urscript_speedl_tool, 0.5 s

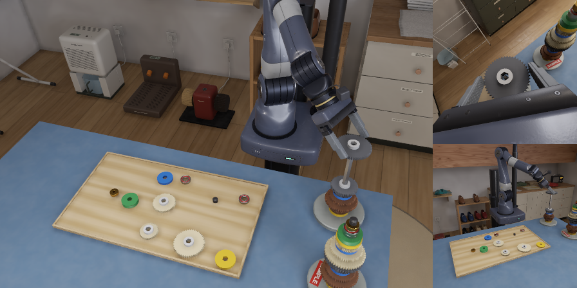R 308 729 766, 50 70 -50, -70 0 -71, 92. Base. Camera 1017, -4 68 73, 100 6 0

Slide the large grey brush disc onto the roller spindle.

speedl(in_tool([-0.130, 0.000, 0.129, 0.00, 0.00, 0.00]), a=5)
rq_move(64)
set_base([0.000, 0.000, 0.000])
